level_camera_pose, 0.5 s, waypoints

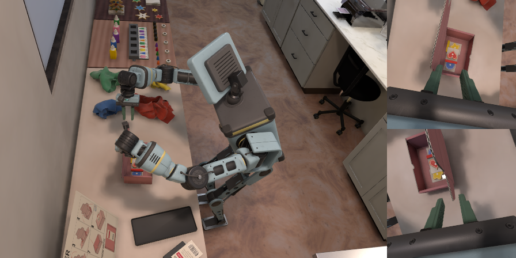R -180 1170 1058, 5 93 -38, -100 5 -1, 30. L -131 1106 810, 0 88 48, 100 -2 4, 36. Base. Camera 1382, 10 75 65, 99 -13 0
R455793515505593462400505499030 L467777453500588548600498504036 B500500500

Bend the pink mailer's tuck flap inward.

R455793515505592462400505499030 L456774451499582557600498503036
